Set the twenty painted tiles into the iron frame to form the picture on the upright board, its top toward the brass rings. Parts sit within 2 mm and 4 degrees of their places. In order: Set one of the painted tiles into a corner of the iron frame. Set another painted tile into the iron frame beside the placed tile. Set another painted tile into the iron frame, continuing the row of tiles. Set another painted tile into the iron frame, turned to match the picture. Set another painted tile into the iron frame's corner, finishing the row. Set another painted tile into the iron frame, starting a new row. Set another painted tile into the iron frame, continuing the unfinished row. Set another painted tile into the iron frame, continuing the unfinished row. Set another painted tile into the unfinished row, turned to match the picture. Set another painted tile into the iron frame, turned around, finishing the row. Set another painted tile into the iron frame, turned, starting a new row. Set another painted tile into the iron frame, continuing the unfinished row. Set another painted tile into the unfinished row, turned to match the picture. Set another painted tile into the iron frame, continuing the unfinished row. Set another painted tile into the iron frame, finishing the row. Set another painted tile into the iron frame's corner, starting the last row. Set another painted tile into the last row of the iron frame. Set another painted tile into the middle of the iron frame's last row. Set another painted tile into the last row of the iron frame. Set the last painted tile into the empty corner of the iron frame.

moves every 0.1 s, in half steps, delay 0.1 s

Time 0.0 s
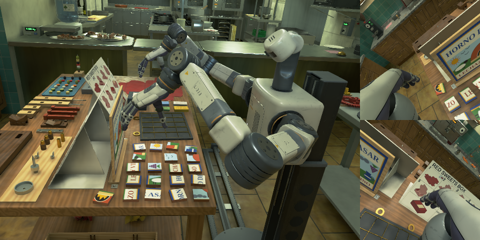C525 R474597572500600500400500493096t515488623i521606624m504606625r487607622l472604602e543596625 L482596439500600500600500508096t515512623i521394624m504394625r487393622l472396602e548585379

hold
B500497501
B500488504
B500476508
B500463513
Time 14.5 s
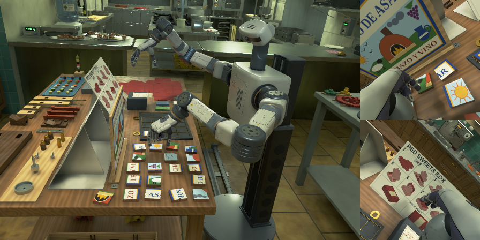C525 R457597620500600500403500475096t515488623i521606624m504606625r487607622l472604602e516596685 L489651502496600499598504521041t514492625i515415626m506456574r490460566l478461560e565609440

L540500393501496498500
L540500393
L538500390499496497500
L538502392499496497500
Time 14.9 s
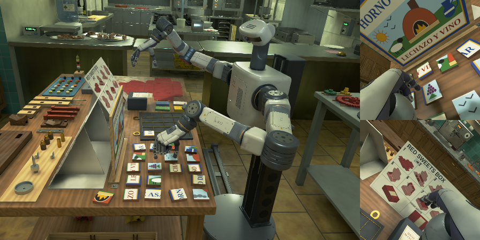C525 R457597620500600500403500475096t515488623i521606624m504606625r487607622l472604602e516596685 L497651480498600500597502523041t514492625i515415626m506456574r490460566l478461560e587608433

L538506392501496498500
L540512393501496498500
L540520393501496498500
L531528413
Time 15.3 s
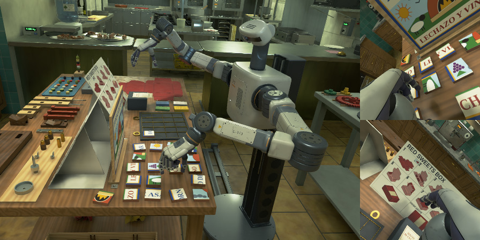C525 R457597620500600500403500475096t515488623i521606624m504606625r487607622l472604602e516596685 L505652457499600500597501526041t514492625i515415626m506456574r490460566l478461560e606607431

L521530439
L510524468
L504510489
hold
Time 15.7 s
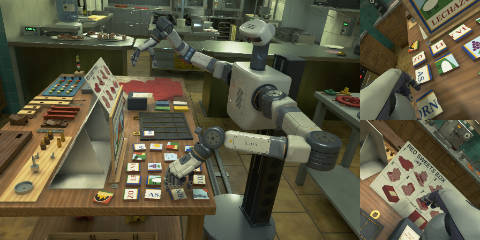C525 R457597620500600500403500475096t515488623i521606624m504606625r487607622l472604602e516596685 L510657443500600500596500527041t514492625i515415626m506456574r490460566l478461560e615606431

L499500502500498500500
L500500500
hold
hold
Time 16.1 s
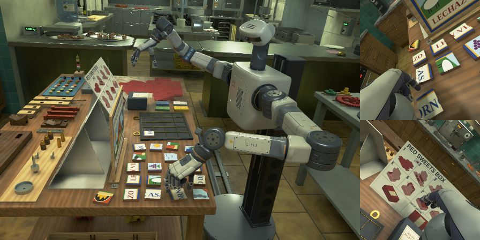C525 R457597620500600500403500475096t515488623i521606624m504606625r487607622l472604602e516596685 L510658443500600500596500528041t514492625i515415626m506456574r490460566l478461560e615606431

L500510500
L499522502
L497530501
L498526499
L501516498
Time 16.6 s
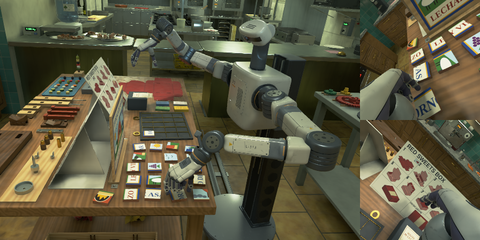C525 R457597620500600500403500475096t515488623i521606624m504606625r487607622l472604602e516596685 L510661444500600500596500528041t514492625i515415626m506456574r490460566l478461560e615606431

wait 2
L500500500
Lt500499500i500501500
Lt500496500i500504500
hold
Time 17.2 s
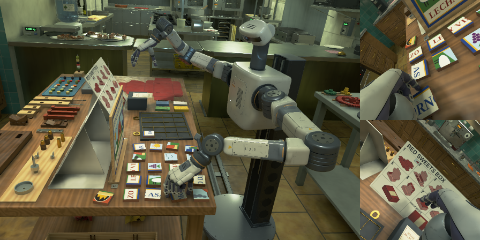C525 R457597620500600500403500475096t515488623i521606624m504606625r487607622l472604602e516596685 L510664443500600500596500528041t514492625i515416626m506456574r490460566l478461560e614606431

Lt500496500i500504500
Lt500497500i500505500
Lt500497500
Lt501501500i501500500
Lt501490499i501510499m500500499l501500499
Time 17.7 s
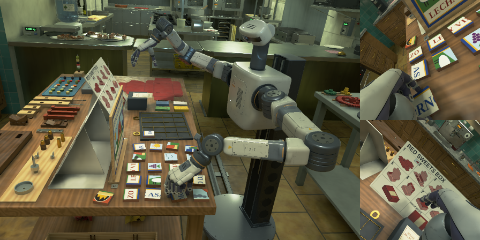C525 R457597620500600500403500475096t515488623i521606624m504606625r487607622l472604602e516596685 L510664443500600500596500528034t515488625i515420626m506456574r490460566l478461560e614606431

Lt502476496i503524495m500500497r500500497l501500497
Lt503463490i504536489
Lt502467492i504532491m500500497r500500497
L500492500t502471493i504529492m500500497r500500497l501499497
L499480502t501476496i504524495m500500497
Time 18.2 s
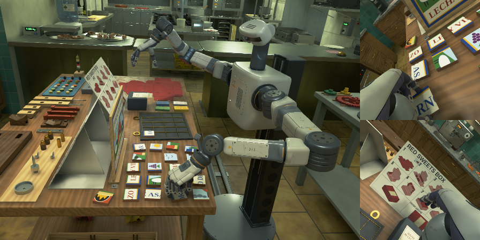C525 R457597620500600500403500475096t515488623i521606624m504606625r487607622l472604602e516596685 L510664443500600500596500528031t515485624i515423625m506456571r490460563l479461557e614606431

L497462510t501482497i502519496m500500497r500500497
L493450521500502500500t500487498i500514498m500500497r500499497l500500498
L483452547t500491499i500510499m500500497l500500498e474496496
L475460574500502500500t500493499i500508499m500500497r500499497l500500498e454498494
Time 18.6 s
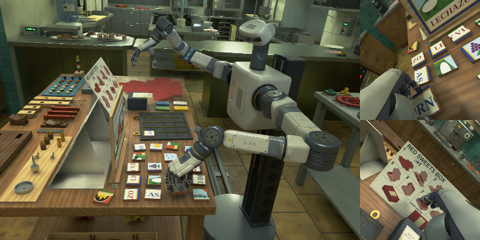C525 R458597620500600500403500475096t515488623i521606624m504606625r487607622l472604602e516596685 L509655446500600500596500527032t515486624i515422625m506456567r490459559l479460554e614606431

L467474594500504500500m500499498r500499498l500499499e434500496
L463486606t501490499i501510499
L462496610500504500500t501486498i502513498m500499499r500499499l500499499
L463500612t501483498i502515498r500499499l500499499
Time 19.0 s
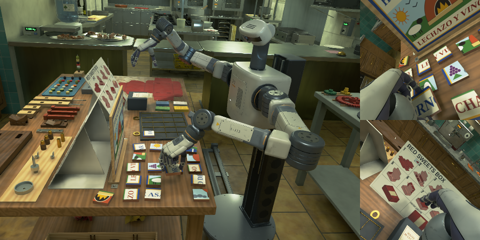C525 R457597620500600500403500475096t515488623i521606624m504606625r487607622l472604602e516596685 L502651466499600500597501525033t515487624i515422625m506455564r490458557l478459552e602606431

L464500610499504502500m500500499
L464500610t501484498e396504524
L464500608499502502500t501485498m500500499r500499499
L464498610499502502500
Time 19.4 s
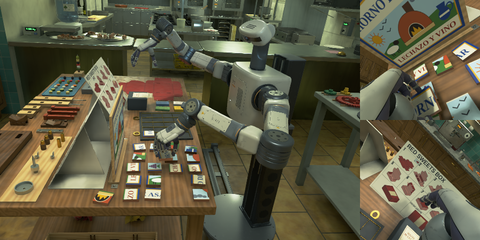C525 R457597620500600500403500475096t515488623i521606624m504606625r487607622l472604602e516596685 L495651489499600500597502523032t515486624i515422626m506455563r490458556l478458551e581608434

L463500612500504500500
L462500610500504500500t501486499i501514498
L462500610499504502500e400504567
L464500610e407500570
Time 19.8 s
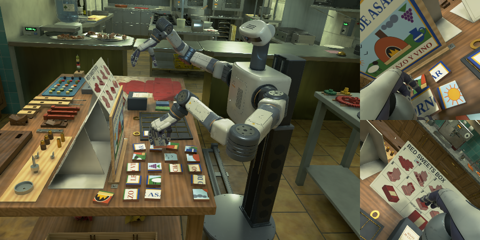C525 R457597620500600500403500475096t515488623i521606624m504606625r487607622l472604602e516596685 L487651512498600499598502521032t515486624i515422626m506455563r490457556l478458551e559610444

L464500610499504502500t501487498e410496581
L464500610i501513498e417498585
L462502610501504503500t501488498e427504586
L464506610t501487498e434504592
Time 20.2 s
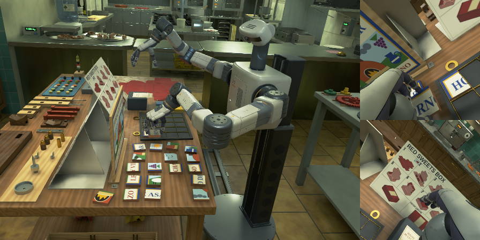C525 R457597620500600500403500475096t515488623i521606624m504606625r487607622l472604602e516596685 L480651532497600499598503519032t515486624i515422626m506455563r490457556l478458551e540610460

L466514609499502502500t501486498i501514498
L464518610499504502500
L470524591
L481526561
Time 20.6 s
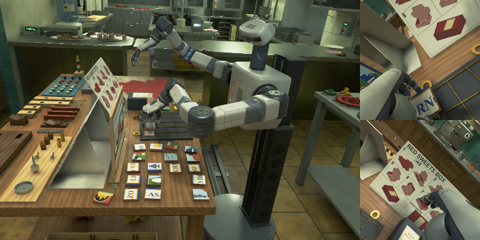C525 R457597620500600500403500475096t515488623i521606624m504606625r487607622l472604602e516596685 L472654557496600499599504516032t515486624i515422625m506455563r490457556l478458551e527611480

L491518531t501487499
L497508510
hold
hold
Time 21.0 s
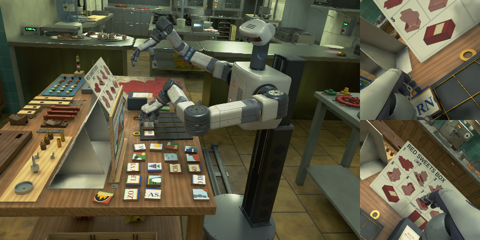C525 R457597620500600500403500475096t515488623i521606624m504606625r487607622l472604602e516596685 L470657563496600499599504516033t515486624i514423625m506455563r490457556l478458551e524614489

L500508500501502503500
L499516497e502502494
L501520498
L501516498
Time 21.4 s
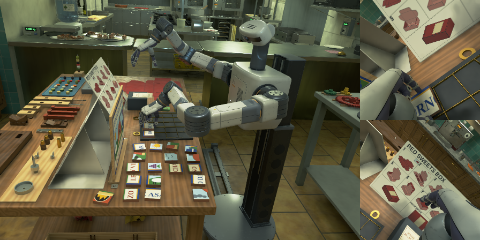C525 R457597620500600500403500475096t515488623i521606624m504606625r487607622l472604602e516596685 L469660563495600500599505515033t515486625i514423625m506455563r490457556l478458551e524614488

L500514500
L500510500
hold
Lt500487498i502512498
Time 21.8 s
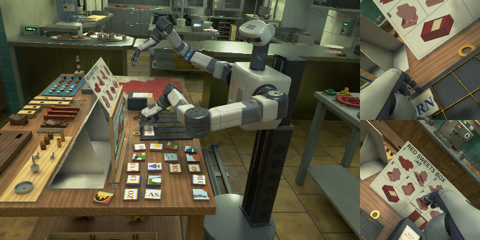C525 R457597620500600500403500475096t515488623i521606624m504606625r487607622l472604602e516596685 L470662563495600500599505515032t515486624i514423625m506455563r490457556l478458551e525616488

hold
hold
Lt500494500i500507500
Lt500500501i499500500
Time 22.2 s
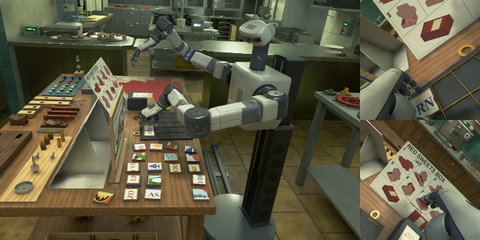C525 R457597620500600500403500475096t515488623i521606624m504606625r487607622l472604602e516596685 L470662563495600500599505515032t515486624i515422625m506455563r490457556l478458551e525616488

Lt500502500i499498500
Lt500504500i500496500
Lt500505500i500494500m500501503r500501502l500501501
Lm500501507r500503503l500501503
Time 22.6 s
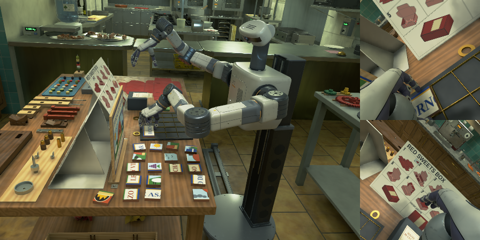C525 R457597620500600500403500475096t515488623i521606624m504606625r487607622l472604602e516596685 L470662563495600500599505515037t515489625i514419626m506455563r490457556l478458551e525616488

Lt500501500m500502507r500502506l500501503
Lm500501507r500501504l501502506
L500494500i501500500m500500505l500500503
L500484500r500500502l500500503
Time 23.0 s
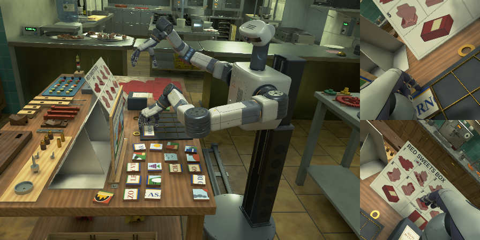C525 R457597620500600500403500475096t515488623i521606624m504606625r487607622l472604602e516596685 L470662563495600500599505515040t515491625i514415626m506457571r490459561l478460556e525616488

L504470495r500500502l500500502
L509460484501502498500m500500501
L522458463501504498500r500500502
L536464438r500500502l501500501
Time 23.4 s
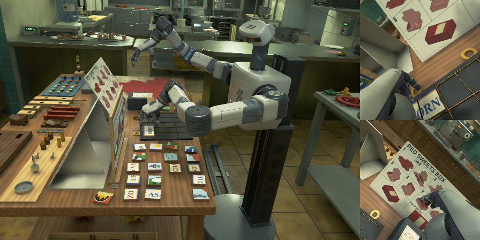C525 R457597620500600500403500475096t515488623i521606624m504606625r487607622l472604602e516596685 L471655561495600500599504514040t515491625i515415626m506457574r490459563l478461558e525613486

L548474419500504500500e541482414
L556486406501506498500r500500502
L559496403
L560500401499504497500
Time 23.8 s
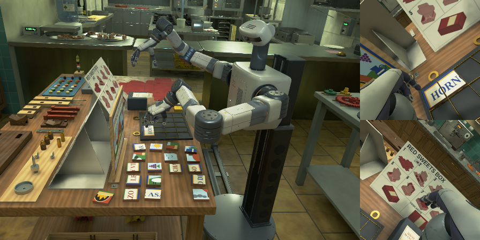C525 R457597620500600500403500475096t515488623i521606624m504606625r487607622l472604602e516596685 L481651544496600501599504511040t515491625i515415626m506457574r490459566l479460559e533610470

L560500401499504497500e582496410
L560500401499506496500e595490410
L561500399
L560500401501504498500
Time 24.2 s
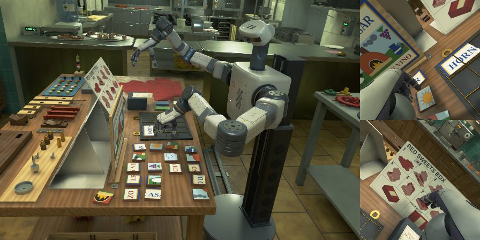C525 R457597620500600500403500475096t515488623i521606624m504606625r487607622l472604602e516596685 L494651523497600500600503508040t515491625i515415626m506457574r490459566l479460559e550610450

L560502401499506497500
L558500401499506497500
L560500401501504498500
L560500401501504498500
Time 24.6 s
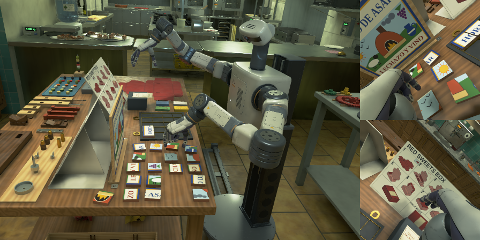C525 R457597620500600500403500475096t515488623i521606624m504606625r487607622l472604602e516596685 L506651503498600500600502504040t515491625i515415626m506457574r490459566l479460559e576609436

L560502401501506498500
L559506403499506497500
L559512403499504497500
L559518403501504498500
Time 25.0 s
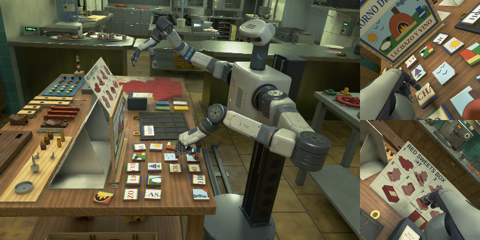C525 R458597620500600500403500475096t515488623i521606624m504606625r487607622l472604602e516596685 L519652482499600500600501501040t515491625i515415626m506457574r490459566l479460559e606606431

L549524415501504498500
L536530438
L519526466
L509514486
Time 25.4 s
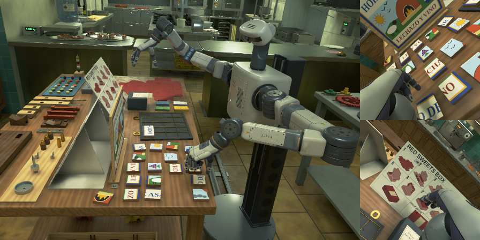C525 R458597620500600500403500475096t515488623i521606624m504606625r487607622l472604602e516596685 L528657467500600500600500498040t515491625i515415626m506457574r490459566l479460559e628602434

hold
L500500500
hold
L500508500
L500520500
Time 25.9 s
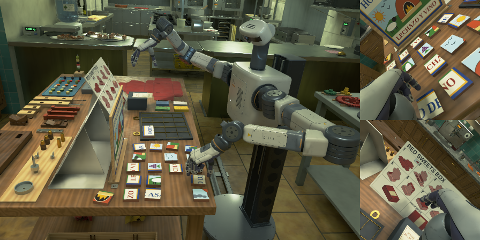C525 R458597620500600500403500475096t515488623i521606624m504606625r487607622l472604602e516596685 L529658466500600500600500498040t515491625i515415626m506457574r490459566l479460559e630602435

L502528501
L502528501
L500518500
hold
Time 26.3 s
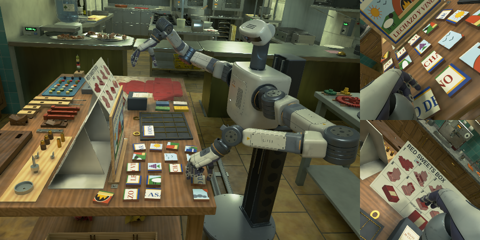C525 R457597620500600500403500475096t515488623i521606624m504606625r487607622l472604602e516596685 L529663466500600500600500498040t515491625i515415626m506457574r490459566l479460559e629602435

L500502500
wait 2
Lt500496500i500504500
hold
Li500504500
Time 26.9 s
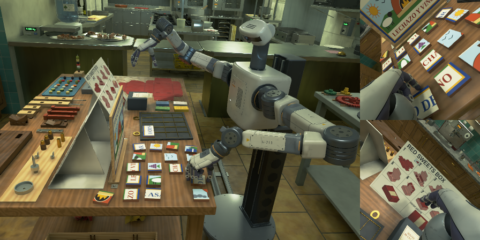C525 R457597620500600500403500475096t515488623i521606624m504606625r487607622l472604602e516596685 L529664466500600500600500499039t515491625i515416626m506457574r490459566l479460559e629602434

Lt500497500i500505500
Lt500497500
Lt500497500i499500500
Lt501494499i501507499r500500499
Lt502479497i502522496m500500497r500500497l500500498
Lt503466491i504535490
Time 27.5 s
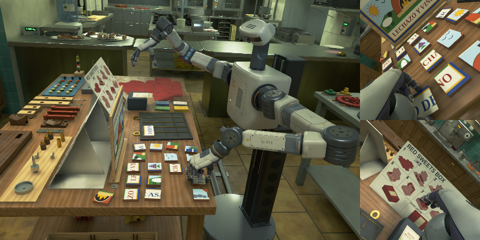C525 R457597620500600500403500475096t515488623i521606624m504606625r487607622l472604602e516596685 L529664466500600500600500499032t515486624i515421625m506457574r490459566l479460559e629602434

Lm500500497r500500497l500500497
L500494500t502469493i504531492m500500497r500500497
L500482500t501474495i503526494m500500497l501499498
L496466507t501481496i503520496m500500497r500500497l501499498
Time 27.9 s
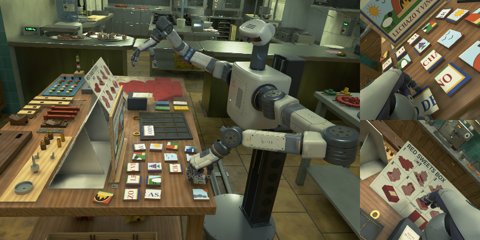C525 R457597620500600500403500475096t515488623i521606624m504606625r487607622l472604602e516596685 L529663466500600500600500499030t515485624i515423625m506457570r491460562l479460556e629602435

L490452518t500486498i501515498m500500497l501499498
L479450540500498500500t500489499i502511499m500500497r499500497l500500498
L466458563499496502500t500491499i501509499m500500497l500500498
L453470584499496502500t501492499i501508499r500499498l500500498
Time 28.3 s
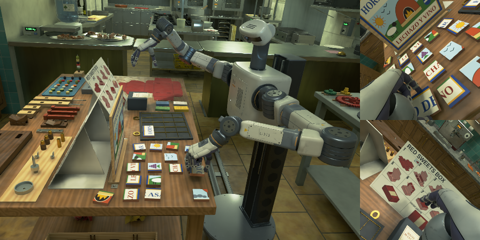C525 R458597620500600500403500475096t515488623i521606624m504606625r487607622l472604602e516596685 L526654471500600500600500499032t514486624i515422626m506457566r490460559l479459553e626602434

L445484596499496502500t501491499i501509499m500499498e371518483
L443494602500496500500t501487498i501513498l500499499e355514495
L443498604499496502500t501483498i501516497r499499499e351512506
L445500604499496502500t501482498i501517497m500499499l500499499e349516522
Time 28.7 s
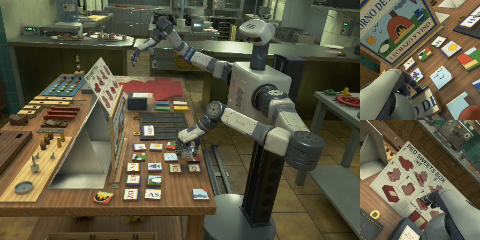C525 R457597620500600500403500475096t515488623i521606624m504606625r487607622l472604602e516596685 L516651488499600500600501502032t515486624i515422626m506456564r491459557l479459552e602606431

L445500602499496502500r499499499e353514534
L443500602499496502500t501483498r500499499e357512548
L443500604499496502500t501484498i502515498e361510564
L444500606501496503500t501485498i502514498e373508572
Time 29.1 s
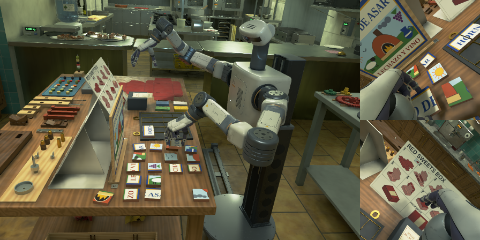C525 R457597620500600500403500475096t515488623i521606624m504606625r487607622l472604602e516596685 L503651512498600499600502505032t515486624i515423625m506455563r490458556l478458551e571609438

L445500604501494503500t500486498e383506581
L445500602i501513498e396504585
L445500602499496502500e404502594
L443498602499496502500e415502599
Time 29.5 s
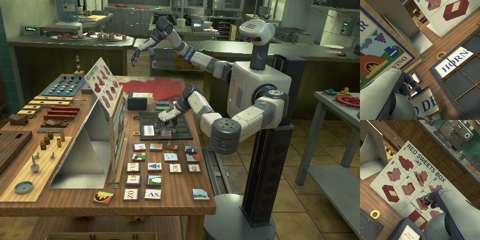C525 R457597620500600500403500475096t515488623i521606624m504606625r487607622l472604602e516595685 L491651534497600500600503509032t514486624i516422625m506455563r490457556l478458551e546610454

L445500602499496502500e424502602
L445500604501496503500e434500603
L445506602499496502500e445502604
L444510600499496502500e453498605
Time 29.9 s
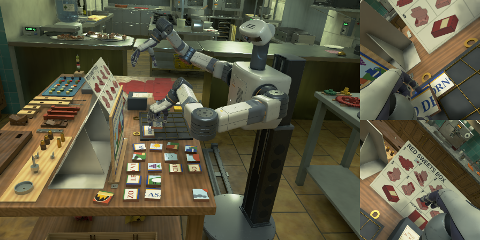C525 R457597620500600500403500475096t515488623i521606624m504606625r487607622l472604602e516596685 L480651555496600499599504512032t514486624i515422625m506455563r490457556l478458551e530611475

L445518602501496503500t502486498i501514498
L452522588501496503500
L466526563
L481524534499498502500
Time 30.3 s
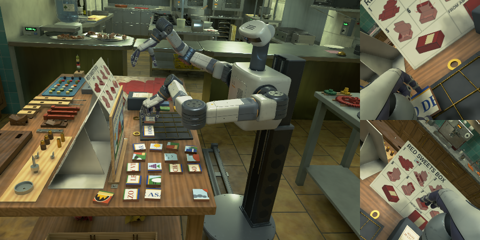C525 R457597620500600500403500475096t515488623i521606624m504606625r487607622l472604602e516596685 L469655575496600499599504515032t515486624i515422625m506455563r490457556l478458551e521612497

hold
hold
hold
L500500500
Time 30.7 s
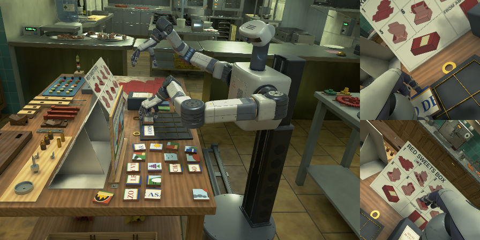C525 R457597620500600500403500475096t515488623i521606624m504606625r487607622l472604602e516596685 L468657577495600499599505516032t515486624i515422625m506455563r490457556l478458551e521613502

L500504500502500501500
L498512499
L498518499501500503500
L498520499
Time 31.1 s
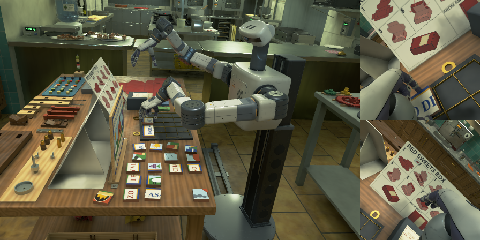C525 R457597620500600500403500475096t515488623i521606624m504606625r487607622l472604602e516596685 L467659577495600499599505516032t515486624i515422625m506455563r490457556l478458551e521614502

L500518500
L500512500
L500506500
hold
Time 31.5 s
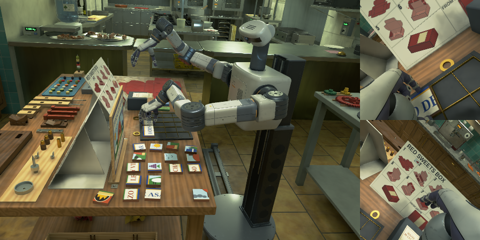C525 R457597620500600500403500475096t515488623i521606624m504606625r487607622l472604602e516596685 L467662577494600500599506516032t515486624i515422625m506455563r490457556l478458551e521616502

hold
Lt500493499i500507499
Lt500501500i500501500
Lt500502500i500498500
Lt500504500i500496500
Lt500505500i500494500m500501503r500501502l500501501
Lt500503500m500501507r500503503l500501503
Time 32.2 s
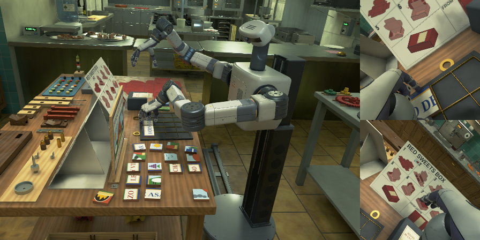C525 R457597620500600500403500475096t515488623i521606624m504606625r487607622l472604602e516596685 L467662577494600500599506516036t515489624i515420625m506455563r490457556l478458551e521616502

Lt500501500m500502507r500502506l500501503
Lm500501507r500501504l501502506
L500494500t500499500m500500505r500500503l500501503
L500482500r500500502l500500503e499482496
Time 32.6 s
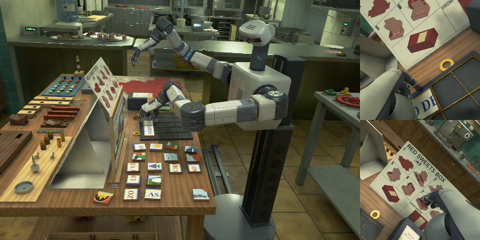C525 R457597620500600500403500475096t515488623i521606624m504606625r487607622l472604602e516596685 L467662577494600500599506516040t515491624i515415625m506457571r490460561l478460555e521616502

L502470492501504498500r500500502l500500502
L504460480501510498500r500500502l501501503
L507458456501520498500r500500502l501501502
L509462430500530500500r500500502
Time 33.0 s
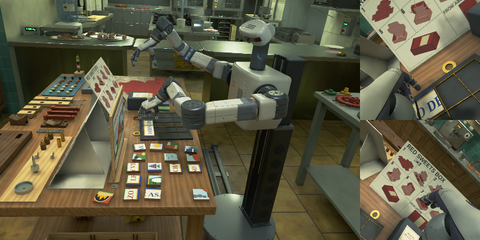C525 R457597620500600500403500475096t515488623i521606624m504606625r487607622l472604602e516596685 L468657576495600500599505512040t515491624i515415625m506456574r490460564l478461559e521613499

L513474405500538500500
L517488392501540498500e553492376
L517496386501540498500
L517498386501540498500
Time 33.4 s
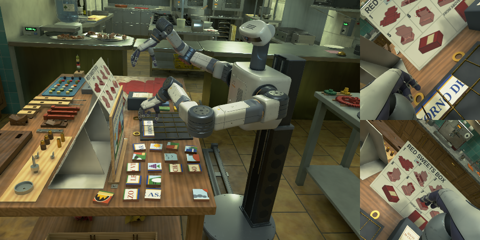C525 R457597620500600500403500475096t515488623i521606624m504606625r487607622l472604602e516596685 L470651561494600501599506491040t515491624i515415625m506456574r490460566l479461560e529610477

L516500388501540498500
L517500386499540497500
L519502386499542497500e583496421
L517500386499542497500e582496431
